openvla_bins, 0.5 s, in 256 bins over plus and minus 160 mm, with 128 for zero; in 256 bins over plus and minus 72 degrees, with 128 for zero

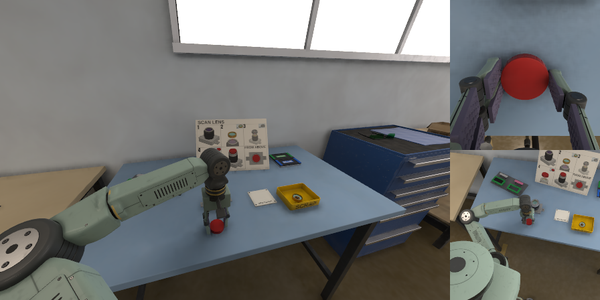R -29 257 525, 0 90 43, 97 -10 22, 49. Base. Camera 476, 0 -91 -42

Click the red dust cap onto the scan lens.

128 112 121 129 128 128 87 128 128 128
